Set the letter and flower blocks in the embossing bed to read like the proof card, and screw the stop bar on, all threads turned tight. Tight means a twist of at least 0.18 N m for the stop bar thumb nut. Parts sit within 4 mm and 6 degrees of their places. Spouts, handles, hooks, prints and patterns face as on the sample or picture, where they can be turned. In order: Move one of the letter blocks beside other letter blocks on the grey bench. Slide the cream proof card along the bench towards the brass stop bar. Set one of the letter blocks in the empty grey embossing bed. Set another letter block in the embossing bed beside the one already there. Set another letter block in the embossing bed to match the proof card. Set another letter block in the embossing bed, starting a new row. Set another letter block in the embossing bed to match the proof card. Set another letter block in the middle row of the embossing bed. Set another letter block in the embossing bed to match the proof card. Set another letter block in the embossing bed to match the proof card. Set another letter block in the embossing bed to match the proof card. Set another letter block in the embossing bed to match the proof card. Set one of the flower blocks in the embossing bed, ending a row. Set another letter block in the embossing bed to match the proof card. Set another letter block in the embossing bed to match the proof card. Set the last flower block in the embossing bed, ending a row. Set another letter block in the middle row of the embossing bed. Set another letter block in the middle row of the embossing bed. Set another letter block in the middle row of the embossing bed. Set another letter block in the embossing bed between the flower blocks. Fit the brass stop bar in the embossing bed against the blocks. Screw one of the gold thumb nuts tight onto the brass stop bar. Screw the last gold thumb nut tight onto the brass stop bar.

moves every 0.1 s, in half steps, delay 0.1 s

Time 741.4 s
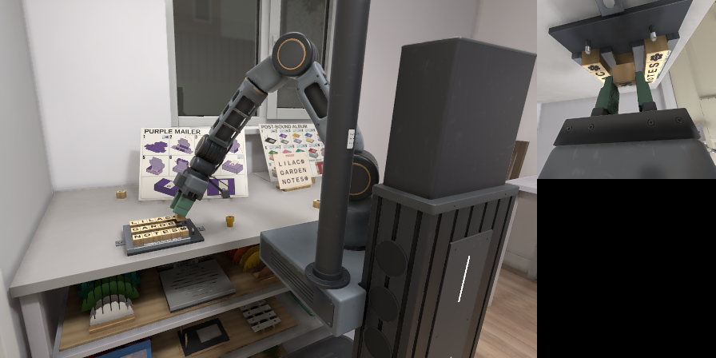C516 R439581442456586476548500412028e516477434

R500500500500502500500
hold
hold
hold
R502506501
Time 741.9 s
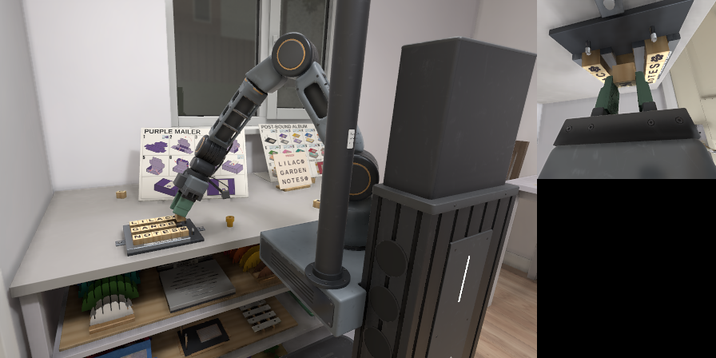C516 R439581442456586477547500412028e516477434

R502516501
R501524503499500502500
R499528502
R500528500
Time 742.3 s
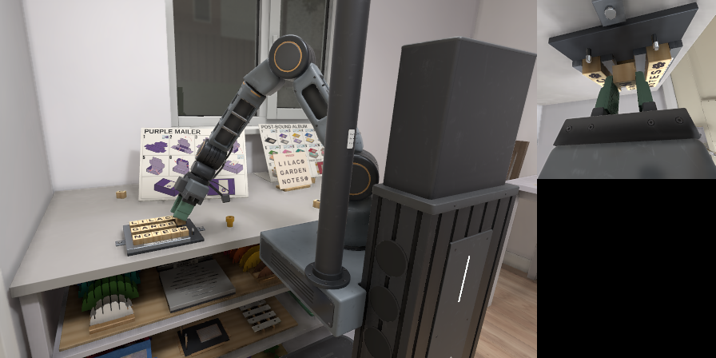C516 R439585443455586476547500412028e514478435

R500522500
R502516501
R499514502
R497506501
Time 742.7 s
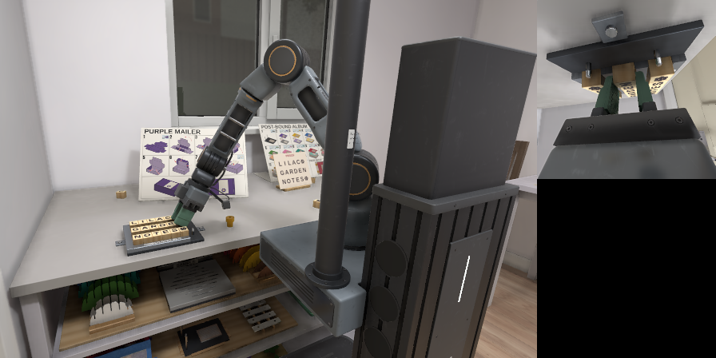C516 R439589443455586476547500412028e511480436

R496502500
R494502499
R494502499
hold
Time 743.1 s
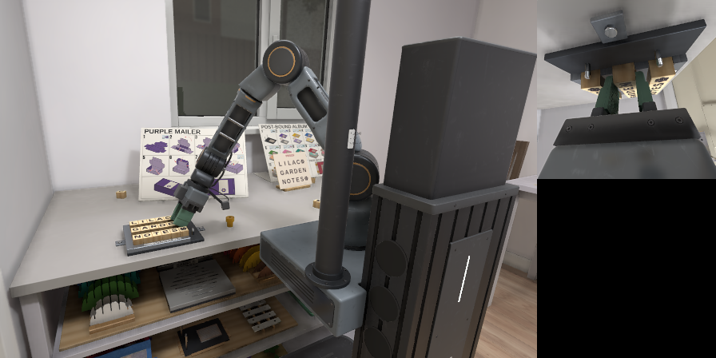C516 R439590442455586476547500412028e511481436

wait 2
R496502500
hold
R496502500
hold
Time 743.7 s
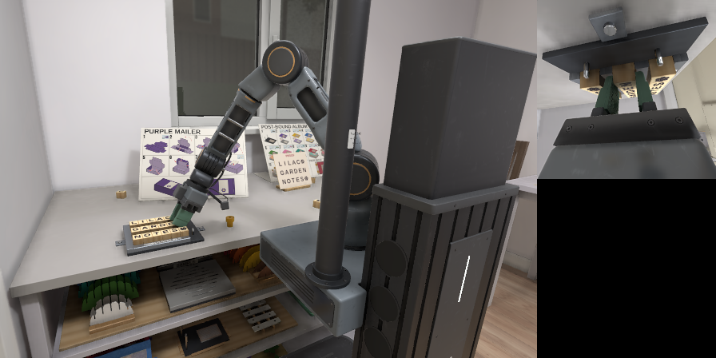C516 R438590442455586476547500412028e511481436

hold
hold
R496502500
hold
hold
R500500500500500500500
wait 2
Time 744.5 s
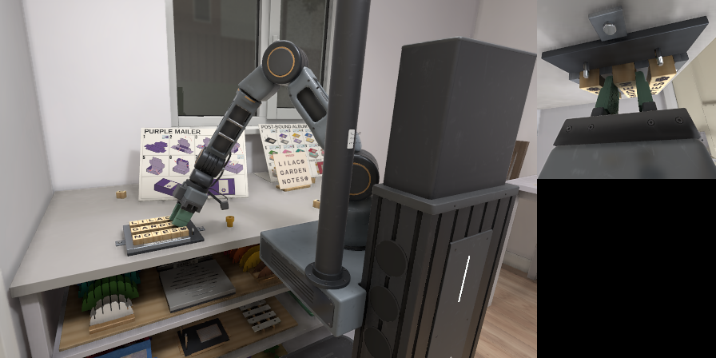C516 R438590442455586476547500412028e511481436

hold
R500500500500500500510
R500500500500500500507
hold
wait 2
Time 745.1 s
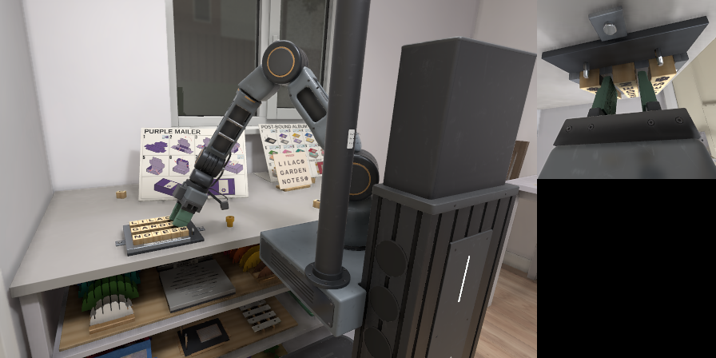C516 R438590442455586476547500412035e511481436

hold
R498490499
R496478500501500503500
R499464502
R506458505500502500500
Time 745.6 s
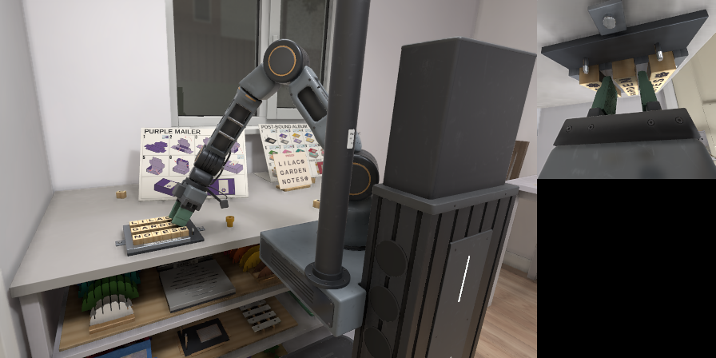C516 R438587442455586476547500412035e512480435

R522468515
R540484528500502500500
R561494545500504500500
R578500555500504500500
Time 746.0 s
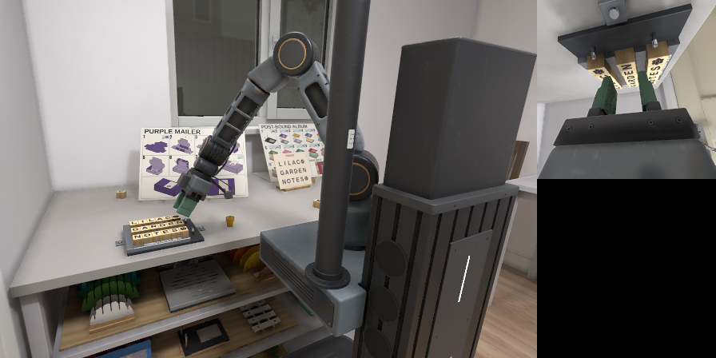C516 R441581444455586477546500411035e518476435

R591504564500506500500
R601504571500506500500
R606502575500506500500
R605504573501506498500
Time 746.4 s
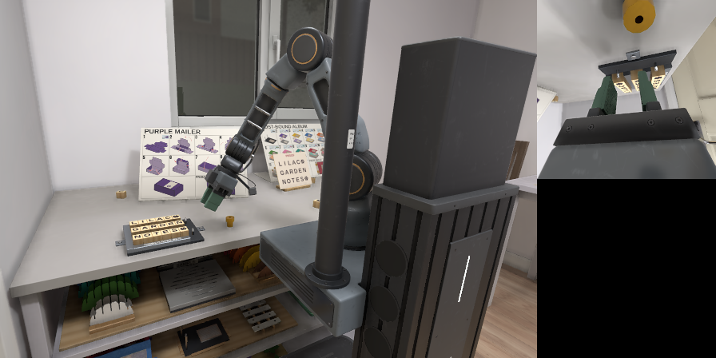C516 R461581458453586478542500409035e528472439

R607504574503506499500
R606504575502506501500
R604504575500506500500
R604504575501506498500
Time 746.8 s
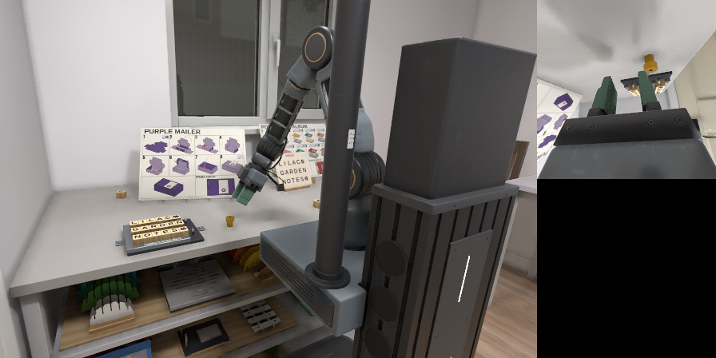C516 R483582473452585481538501408035e537471443

R607504574501506498500
R605504573500506500500
R606504575500506500500
R607504578501506498500
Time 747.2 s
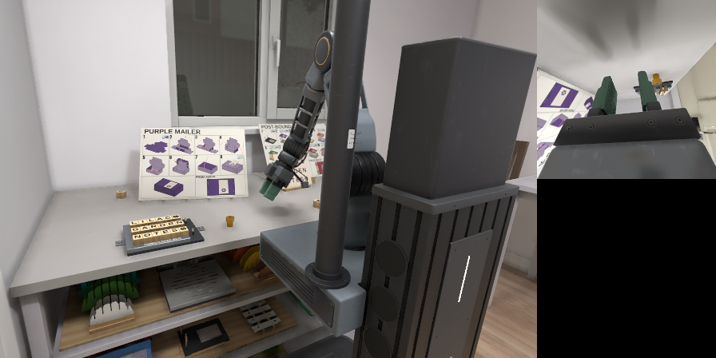C516 R505582488451585483534501406035e545471449

R606504575501506498500
R608504576500506500500
R606504575500506500500
R606504575501506498500
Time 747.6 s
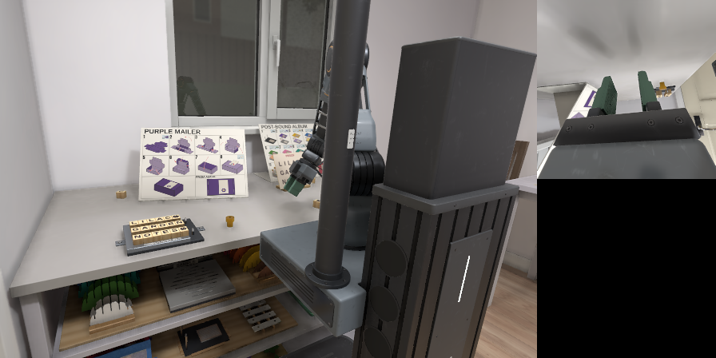C516 R524583502450585485530501405035e553475458

R604504575501506498500
R606504575500506500500
R607504578500506500500
R608504576500506500500
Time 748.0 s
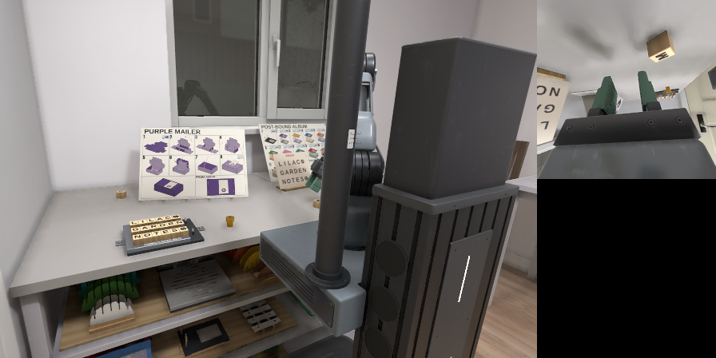C516 R546583517449585487526501403035e563481467

R604504575500506500500
R602504574500506500512
R598506569500506500500
R589508563500506500500
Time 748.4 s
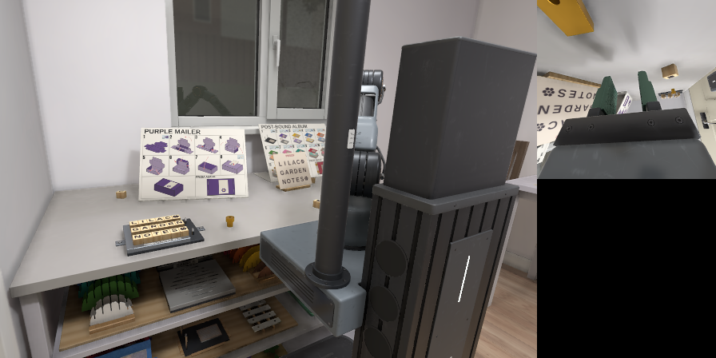C516 R571584534448584489521501402035e574492476

R570512549
R549516537501504498500
R529520523
R514518511
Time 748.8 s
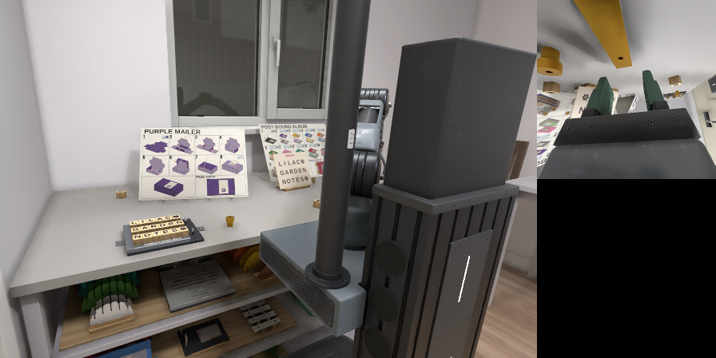C516 R586586545447584491518501402047e582503482

R505514504
R499508502
hold
R500502500
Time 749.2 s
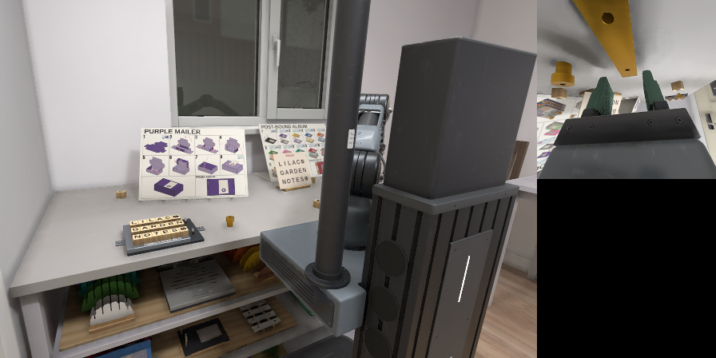C516 R588589546447585491518501402047e583506483

hold
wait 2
R501504498
R504508497
R504512497498498499500
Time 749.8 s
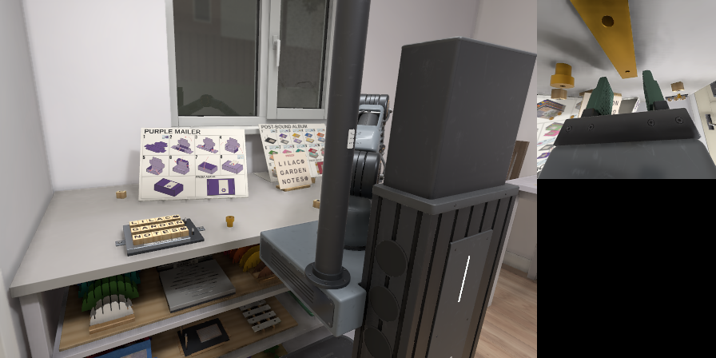C516 R588590546448585491518501402047e583507483

R503514499
R500514500
R500512500500500500473
R500508500
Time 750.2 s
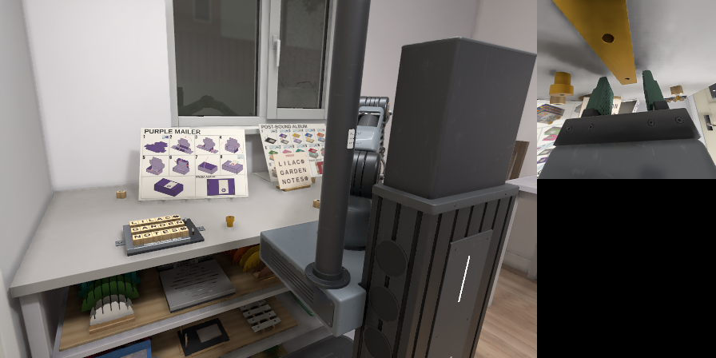C516 R589593546448585490519500402047e584508484

R500506500
hold
hold
hold
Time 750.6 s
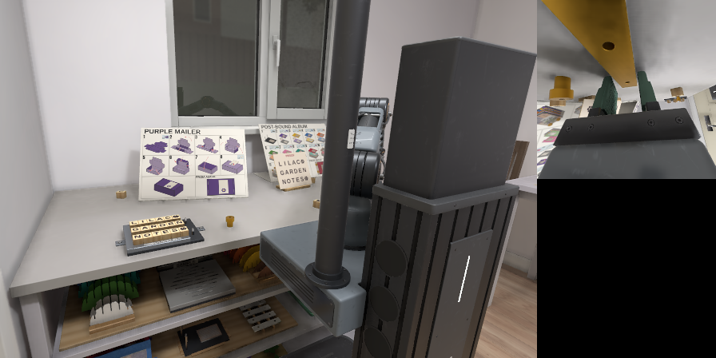C516 R589594546448585490519500402034e584509484

hold
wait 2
R498480499
R498460499
R496438498
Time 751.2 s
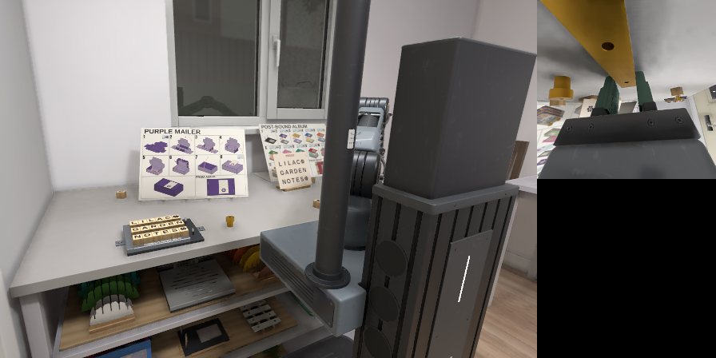C516 R589594546448585490519500402028e584508484

R492430494503496499500
R477446482504490497500
R460476467504486495500
R438498450506478492500
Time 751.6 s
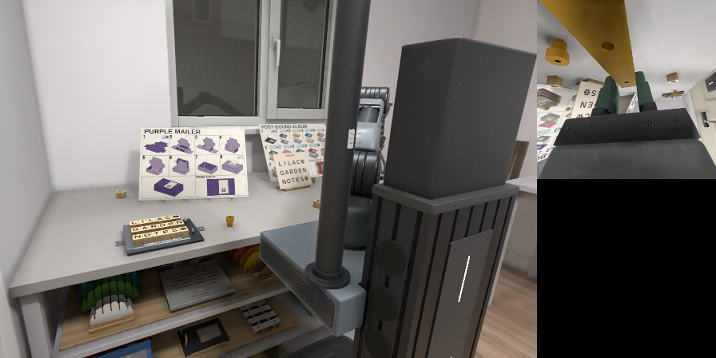C516 R587581545448585490520501402028e581500480

R418506436507470490500
R406508428508466488500
R400508423510462489500
R398506417507460490500
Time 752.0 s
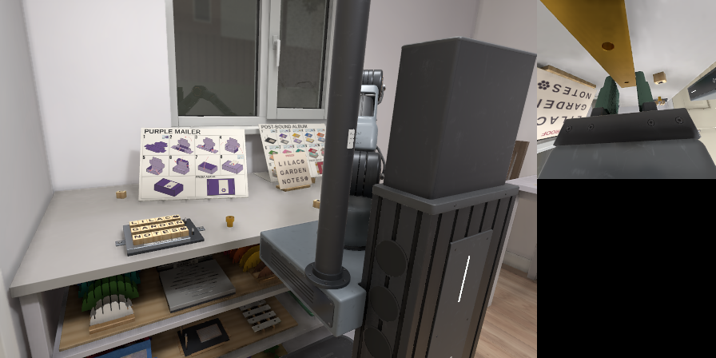C516 R573581534456588486537504407028e571488473

R398506417505460489500
R397506419504460491500
R395504418503460493500
R399502420503460493500
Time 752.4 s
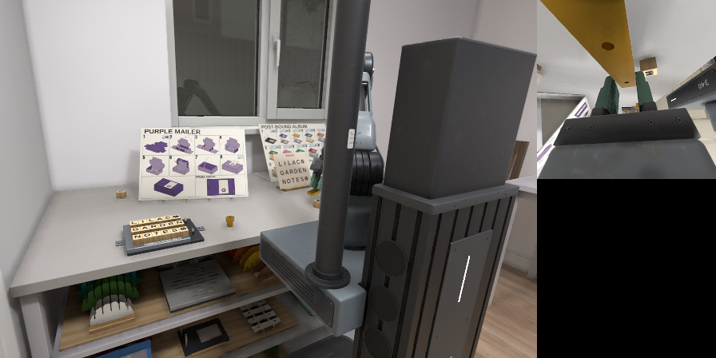C516 R548583515469593479566505425028e558479464

R398500417502460492500
R397500419501460494500
R397500419498460495500
R397498419495460496500
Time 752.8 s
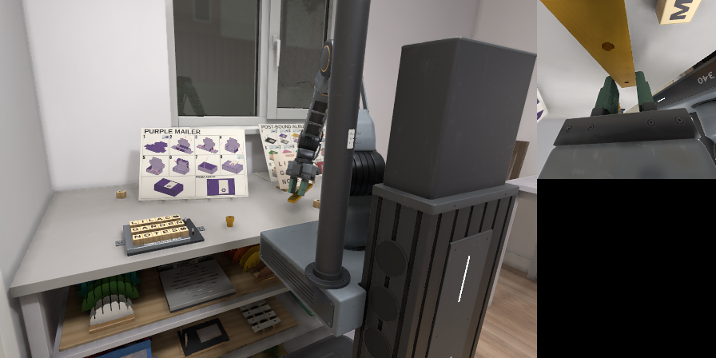C516 R530584499480594474583502444028e547474455

R397496419495458496500
R398496422495458497500
R396494421492460498500
R396494421492462498500
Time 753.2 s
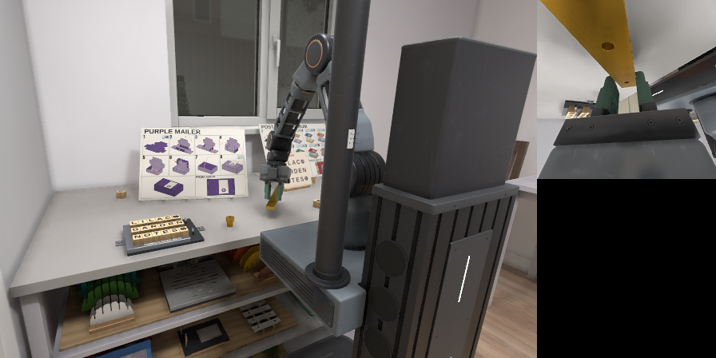C516 R508584483493594468596498472028e537473449

R396492421492460498500
R394490420489460499500
R394490420487460498500
R392490419487462500500
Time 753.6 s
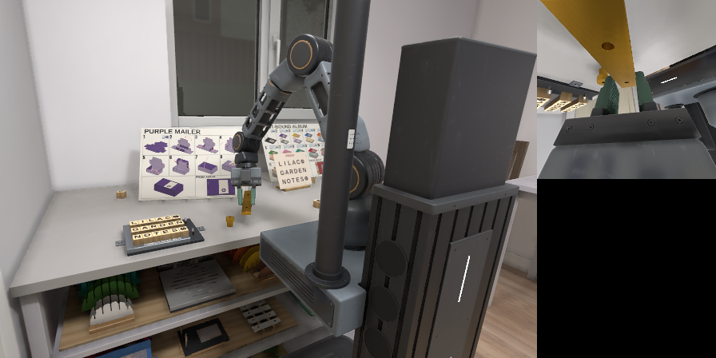C516 R484582464506592461600495504028e525475445

R395488423486462502500
R400488427484464501500
R408492433484468501500
R426500446488476501500
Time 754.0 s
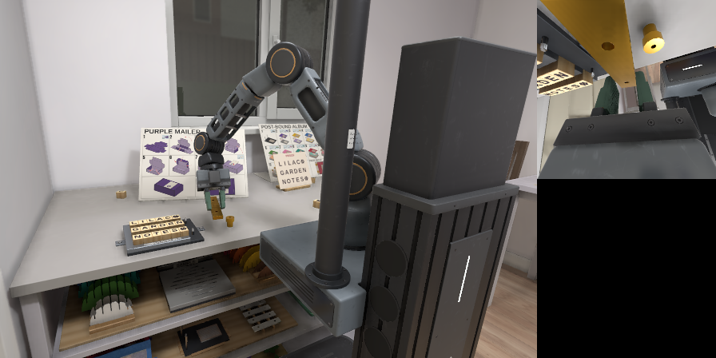C516 R465581449517589457595496530028e512482441

R444506460490482502500
R465512476493488501500
R482514491
R494512499
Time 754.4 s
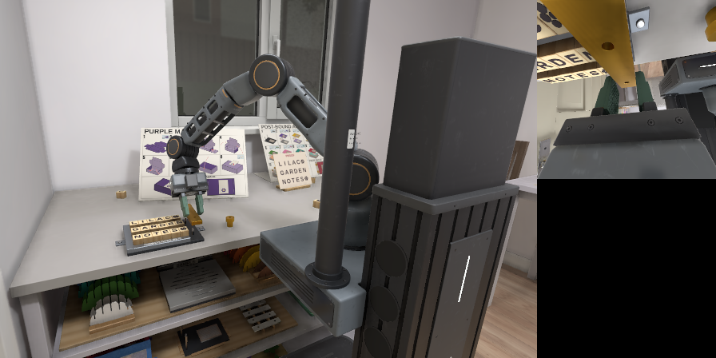C516 R451582438525585453589500546028e502488439

R498508499
hold
hold
hold
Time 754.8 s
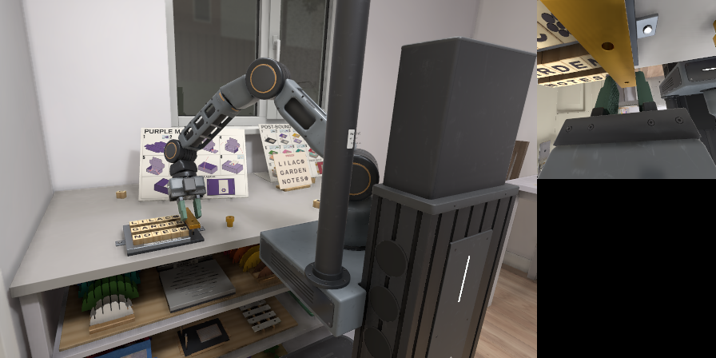C516 R450584438525585453589500547028e501490439

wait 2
R501502503
R500506504
R500508504500498500500
R501508503
R501508503
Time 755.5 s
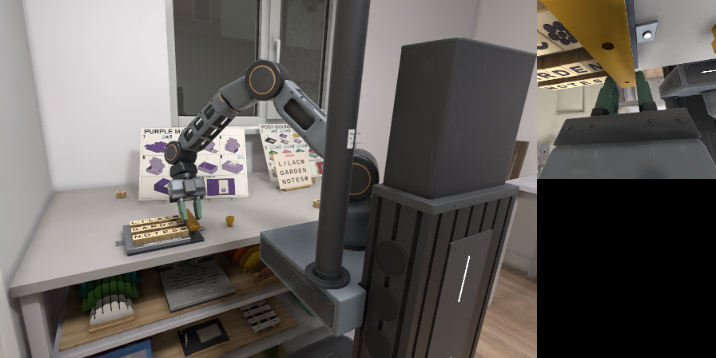C516 R450585439525584453588500547028e500491440

R499508502
R500506500
R500506500
R500504500
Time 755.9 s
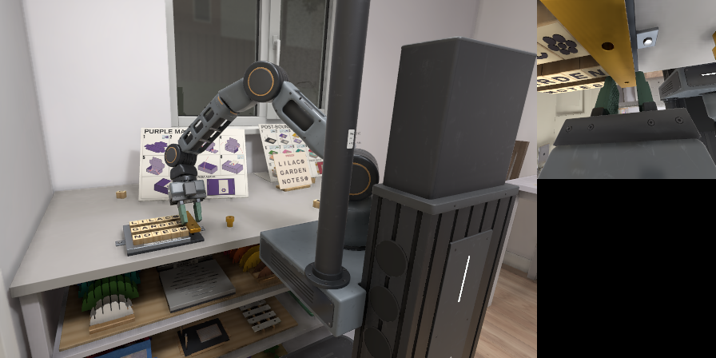C516 R450587439525584453588500547028e499492440

R500506500
hold
hold
R499500502
hold
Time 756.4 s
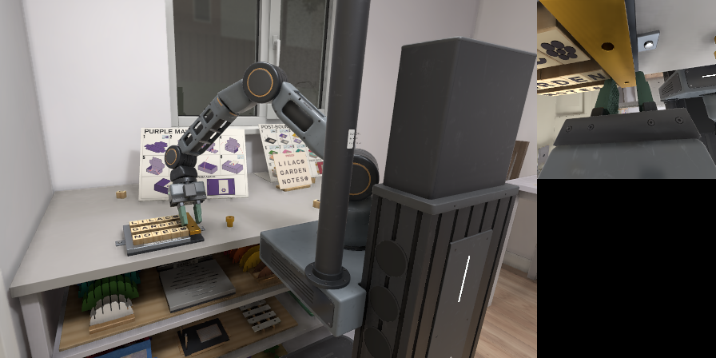C516 R450588439525584453588500547028e499492440

hold
hold
R502500501499500502510
R502500501499500502505
R500498500500500500500
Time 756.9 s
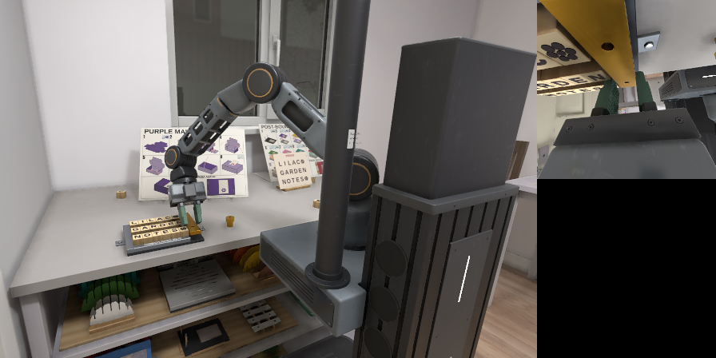C516 R450588439525584453588500547028e499492440

hold
hold
hold
hold
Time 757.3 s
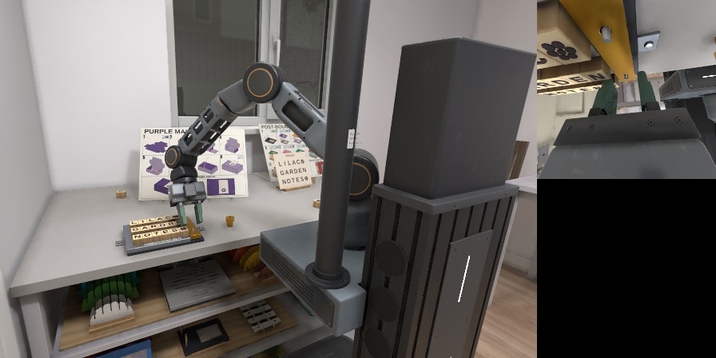C516 R450588439525584452588500547033e499492440

hold
R500490500
R502480501
R503468504
R507464508499498502500
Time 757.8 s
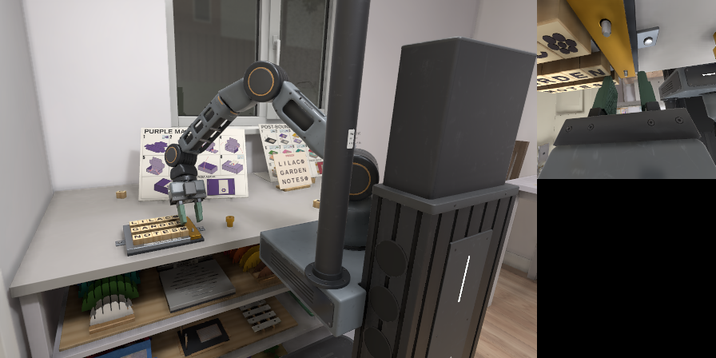C516 R450586439525584452588500547033e500491440

R522474519500492504500
R539488534500488509500
R558498555500482513500
R575502570500476518500
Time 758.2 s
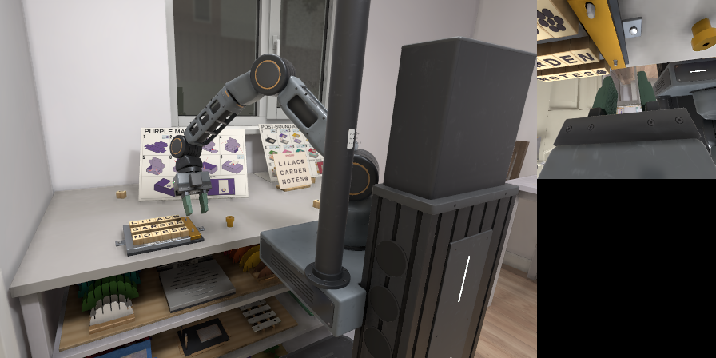C516 R455581443524585454586504552033e505487440

R588504580502470519500
R594506585503466521500
R598506592503466521500
R598504592504466520500
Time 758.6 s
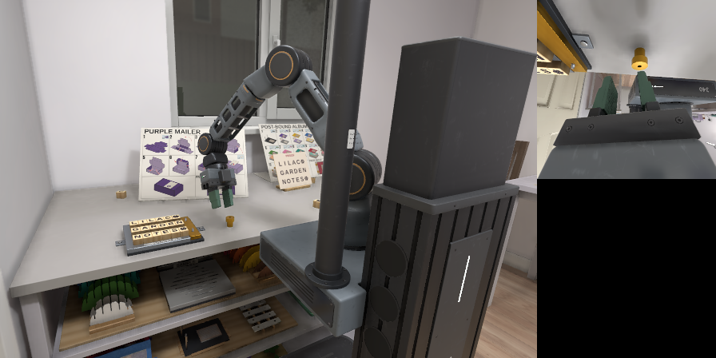C516 R469581456522588458575513565033e515481445

R596504591505464518500
R599504590505464518500
R600504593505464518500
R600502593505464518500
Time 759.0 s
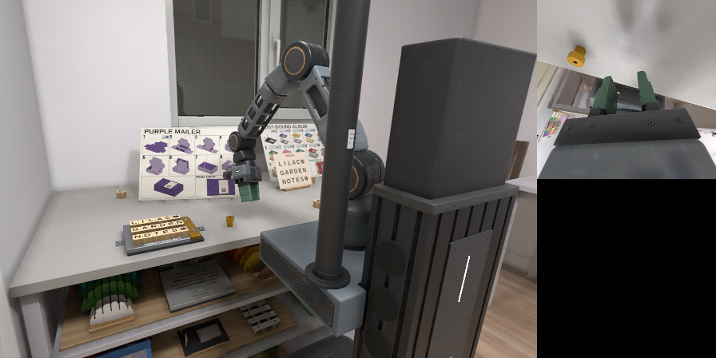C516 R492583477518592465551522583033e525478451

R595502593506464516500
R597502593506462516500
R598502592506462514500
R597502593506464514500
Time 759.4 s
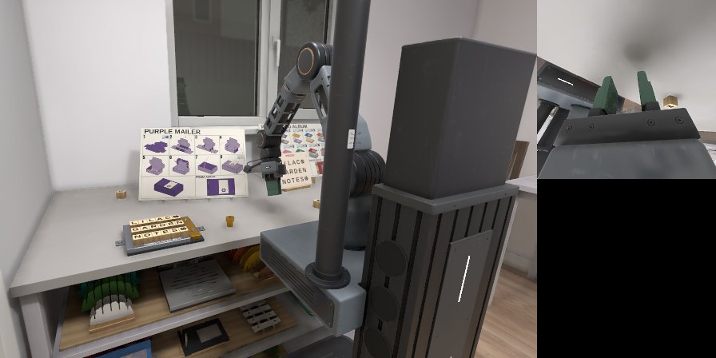C516 R513583496514595472524524594033e535477456

R597500593507464512500
R597502593507462512500
R597500593507462512500
R598500596507462512500
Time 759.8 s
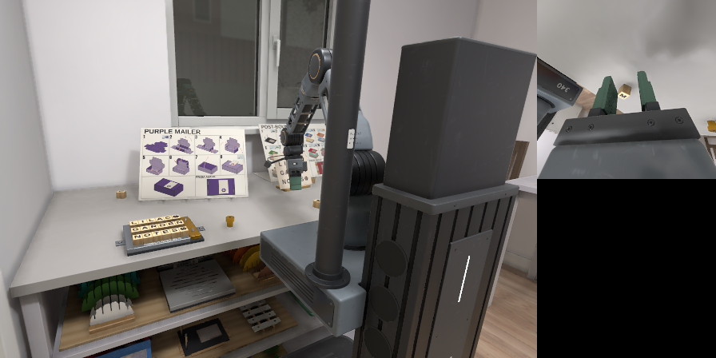C516 R533583515510597479496521598033e544479463

R597500593508462511500
R595500593509462509500
R597498593509462509500
R598498596511462510500
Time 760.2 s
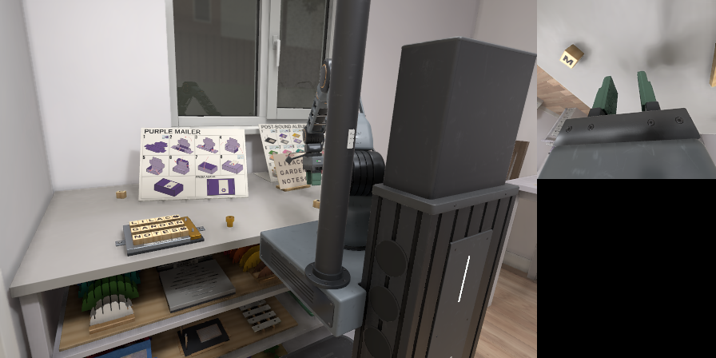C516 R554583534507599486468515594033e553485472

R596498595511462510500
R597498593510462507511
R591500588510464507500
R583502580510466507500
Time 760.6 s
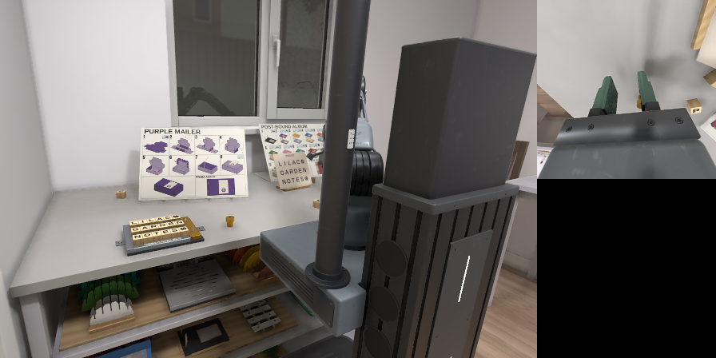C516 R574582553503600494443507582033e562495481

R566508565509474504500
R548514548506480501500
R525518530504488502500
R513518515502494501500
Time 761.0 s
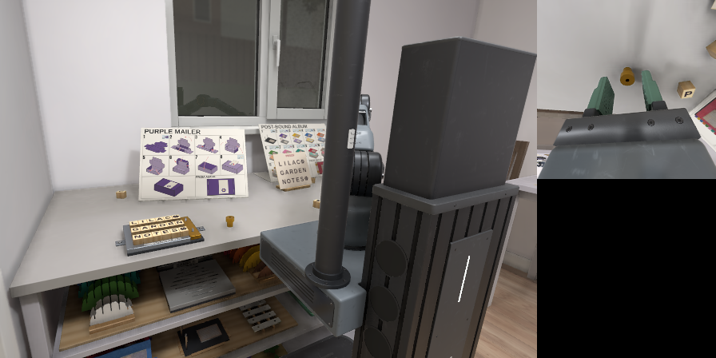C516 R588584567501600499428501569044e570508489

R505512507
R501508503
R499504502
hold
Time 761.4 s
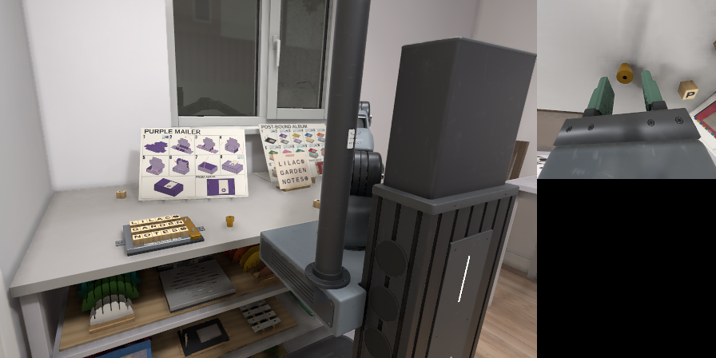C516 R590587569500600499426500567044e571512490

hold
R500500500
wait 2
R501504498
R503510495502500501500
R503516495
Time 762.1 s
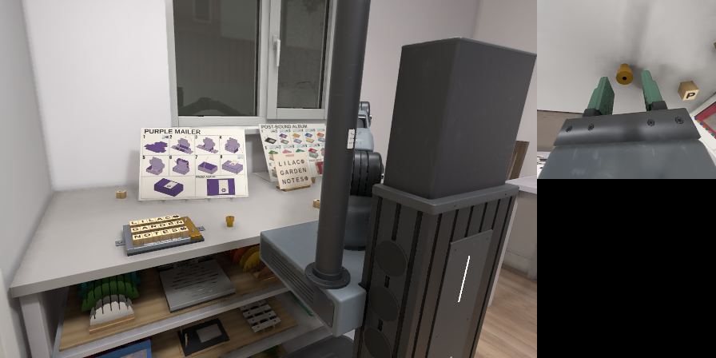C516 R590587569500600500426500568044e571512490

R500520496
R498520499
R500516500500500500473
R500510500
